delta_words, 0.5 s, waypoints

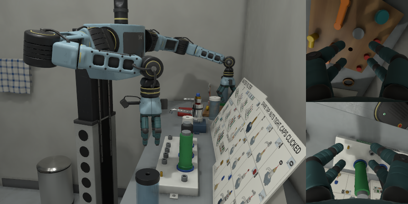R -9 313 792, 0 100 0, -11 0 99, 46, tips 19 -31 131, 19 31 131, -19 31 131, -19 -31 131. L 445 372 1570, -1 100 0, 99 1 11, 40, tips 19 28 131, 19 -28 131, -19 -28 131, -19 28 131. Base. Camera 464, 0 24 97, 100 0 0

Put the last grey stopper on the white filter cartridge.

R right 0 open 1t500500500i500500500m500501500r500500500 L right 2 down 62 away 2 tipaway 0 open 1t500500500i500499500m500500500r500500500 B500500500
